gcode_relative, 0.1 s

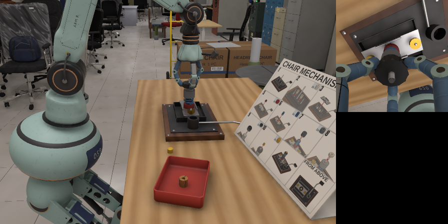R 381 119 988, 0 0 -100, -65 -76 0, 45, tips 0 -31 146, 27 15 146, -25 16 146. Base. Camera 454 -907 1304, -14 91 -39, 99 15 0

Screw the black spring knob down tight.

G91 G1 X0.0 Y0.0 Z0.0 A0.1 B0.2 C-5.0 S30.2
